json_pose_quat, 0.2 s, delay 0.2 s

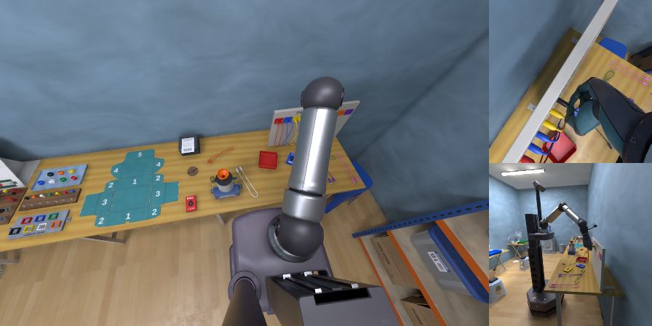R 640 -261 224, 22 60 -77, 17 -80 -57, 0, tips 17 40 106, 19 51 108, 7 46 62, -10 43 56, -22 42 50. Base. Camera 6 145 901, 51 -5 -86, -10 -99 0
{"arm": {"position": [0.640, -0.261, 0.224], "rotation": [0.313, -0.940, -0.048, -0.131], "gripper": 0.000, "thumb": [0.017, 0.040, 0.106], "index": [0.019, 0.051, 0.108], "middle": [0.007, 0.046, 0.062], "ring": [-0.010, 0.043, 0.056], "little": [-0.022, 0.042, 0.050]}, "base": [0.000, 0.000, 0.000]}

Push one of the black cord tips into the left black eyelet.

{"arm": {"position": [0.643, -0.260, 0.225], "rotation": [0.312, -0.938, -0.060, -0.140], "thumb": [0.023, 0.069, 0.082], "index": [0.027, 0.024, 0.081], "ring": [-0.010, 0.043, 0.055]}, "base": [0.000, 0.000, 0.001]}
